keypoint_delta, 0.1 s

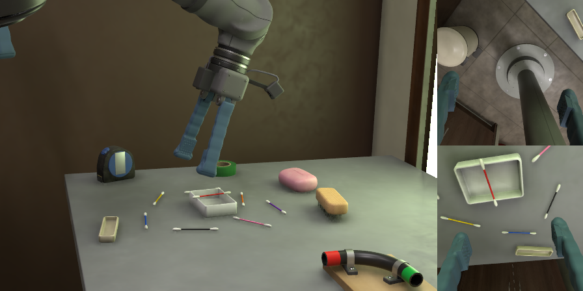R -35 306 1140, -32 94 -13, 37 0 -93, 102. L -372 116 1087, 0 100 0, 74 0 -67, 124. Camera 405, 0 24 97, 100 -1 0

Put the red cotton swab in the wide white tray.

R512510525521509504535509510
